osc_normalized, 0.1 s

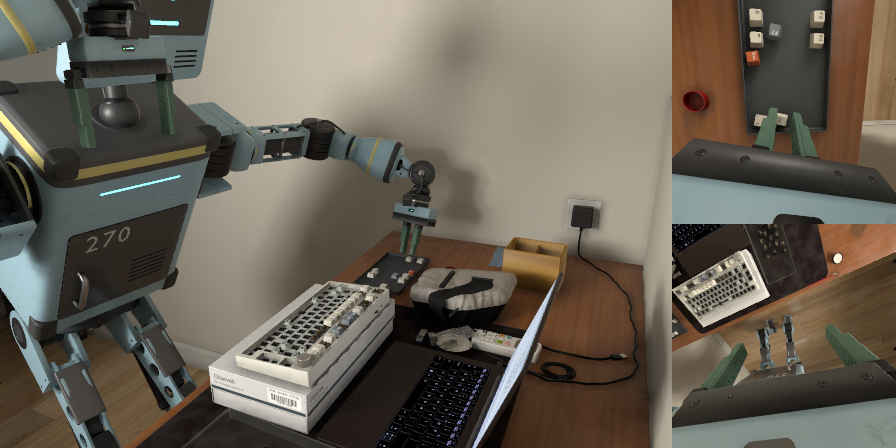R 400 -149 1216, 1 0 -100, 0 -100 0, 110. L 373 647 789, -2 -31 -95, -100 5 0, 20. Base. Camera 1073 -561 1319, -59 75 -31, 79 61 -2

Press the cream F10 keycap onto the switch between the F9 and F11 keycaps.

[0.000, 0.000, 0.000, 0.000, 0.000, 0.000, -1.00, 0.000, 0.000, 0.000, 0.000, 0.000, 0.000, 0.64, 0.000, 0.000, 0.000]
